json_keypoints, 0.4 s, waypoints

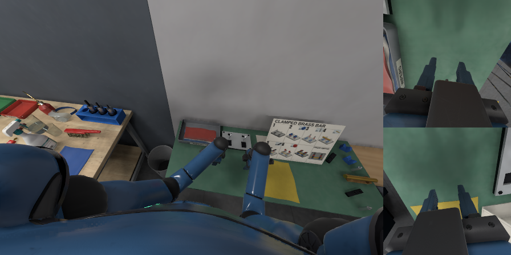R 429 -284 941, 2 1 -100, 100 0 2, 43. L 428 -88 941, 2 0 -100, -100 0 -2, 44. Base. Head 9 54. Camera 102 11 1731, 57 9 -81, 15 -99 0
{"right": {"points": [427.2, -285.1, 1060.9, 397.8, -284.4, 940.3, 461.1, -284.0, 941.5]}, "left": {"points": [426.0, -87.8, 1060.5, 396.1, -87.5, 940.1, 459.7, -87.5, 941.1]}, "base": [0.0, 0.0, 0.000], "head": [0.150, 0.950]}

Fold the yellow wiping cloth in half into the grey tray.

{"right": {"points": [413.1, -323.7, 1052.1, 380.7, -323.7, 931.9, 447.0, -323.4, 932.3]}, "left": {"points": [412.0, -126.7, 1051.6, 379.1, -126.6, 931.5, 445.6, -126.3, 931.7]}, "base": [0.0, 0.1, 0.000]}
